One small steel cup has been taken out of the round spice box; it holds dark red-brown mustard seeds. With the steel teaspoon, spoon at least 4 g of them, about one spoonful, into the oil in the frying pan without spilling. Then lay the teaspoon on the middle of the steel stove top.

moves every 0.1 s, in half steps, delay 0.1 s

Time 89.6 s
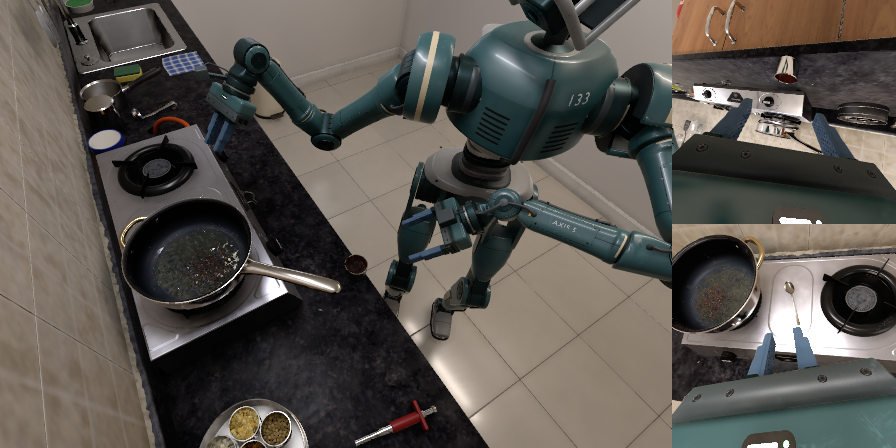C553 R435639413453574452428500570026e500660454 L548669368418558495506500400085e654624329

done
